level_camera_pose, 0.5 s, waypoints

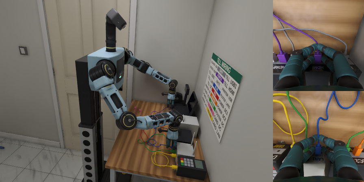R 262 750 832, 1 100 -1, 11 1 99, 0, tips 19 -5 131, 19 6 130, -19 13 131, -19 -14 131. L 354 750 1358, 0 100 0, 16 0 99, 0, tips 19 3 130, 19 -7 132, -19 -17 131, -19 14 131. Base. Camera 798, 2 41 91, 100 -6 0
R566688458501600499511501599000t500500500i500500500m500500500r500500500 L588687590500600500516500599000t500500500i500500500m500500500r500500500 B500500500

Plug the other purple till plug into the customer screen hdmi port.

R561678455501600499505501600024t499485500i500514501m500506500r500493500 L584680587500600500507500600032t500521501i500484499m500493500r500510501 B501500500
